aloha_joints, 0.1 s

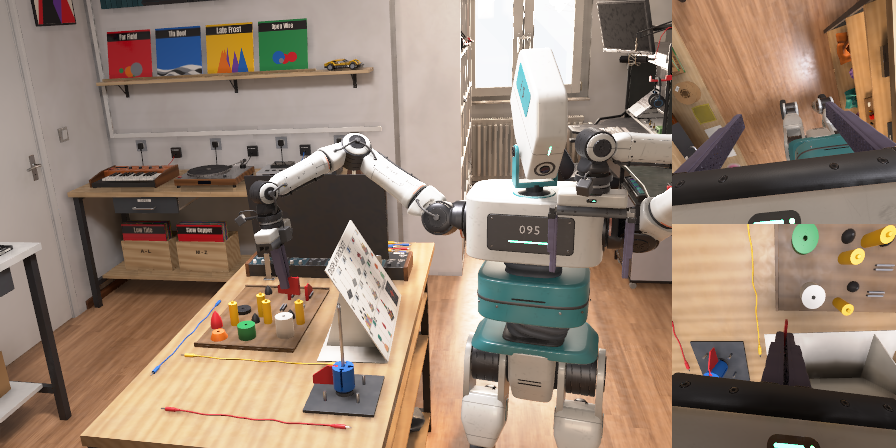R joints 19 126 -44 84 -46 81 57, 252 -625 198, -1 14 -99, -100 -3 1, 3. L joints 145 35 -106 103 -44 97 -115, 345 142 352, 0 0 -100, 0 -100 0, 128. Torso joints 381. Base. Camera 1690 181 890, -87 -39 -31, -39 92 -7
[2.526, 0.615, -1.848, 1.806, -0.762, 1.701, -2.006, 1.00, 0.333, 2.204, -0.763, 1.471, -0.808, 1.415, 0.991, 0.02, 0.381, 0.000, 0.000, 0.000]

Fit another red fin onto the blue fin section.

[2.526, 0.616, -1.848, 1.808, -0.761, 1.701, -2.006, 1.00, 0.300, 2.186, -0.689, 1.493, -0.830, 1.418, 0.963, 0.00, 0.381, 0.000, 0.000, 0.000]
